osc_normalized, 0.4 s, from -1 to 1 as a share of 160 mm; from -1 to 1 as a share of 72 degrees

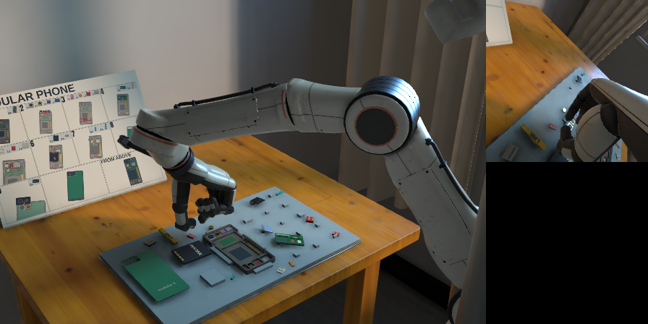R 558 332 796, -5 7 -100, 45 -89 -8, 3, tips 25 49 155, 25 85 157, 9 62 105, -14 57 94, -30 56 84. Camera -494 671 1511, 82 -35 -45, -39 -92 0

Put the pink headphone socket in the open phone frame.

[-0.001, 0.011, -0.002, 0.003, 0.002, 0.031, 0.96, 0.000, 0.000, 0.000, 0.000, 0.000, 0.000, 0.000, 0.000, 0.000, 0.000, 0.000, 0.000, 0.000, 0.000, 0.000]
